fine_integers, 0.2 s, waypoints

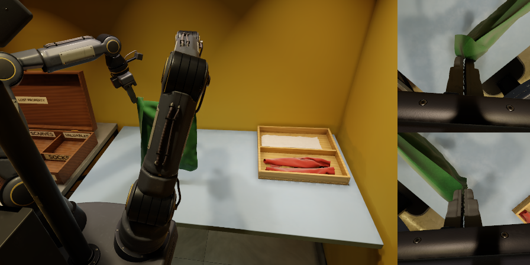R 499 -207 1197, 13 15 -98, 75 -66 0, 2. L 485 -1 1197, 13 -14 -98, -73 -68 0, 1. Base. Camera -359 -438 1634, 81 18 -56, 17 -98 -7
49919,-20736,119704,-27708,-12561,-2749,198,48503,-75,119655,27953,-12240,2754,144,0,0,0

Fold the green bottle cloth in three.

51941,-20330,119715,-28280,-11228,-3198,0,50669,290,119679,28585,-10777,3095,0,0,4,0
